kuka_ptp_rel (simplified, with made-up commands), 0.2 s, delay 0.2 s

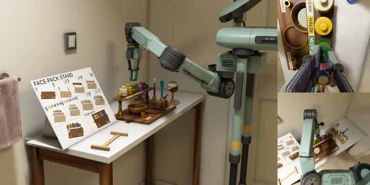R joints -68 116 69 95 62 106 55, 671 108 1001, 0 0 -100, 100 -2 0, 13. Torso joints 544. Base. Camera -208 1742 1324, 45 -87 -22, -89 -46 0

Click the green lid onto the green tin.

PTP_REL {A1 -0.30, A2 -1.49, A3 0.87, A4 1.34, A5 0.65, A6 -1.20, A7 -0.28}
GRIP(8.1)
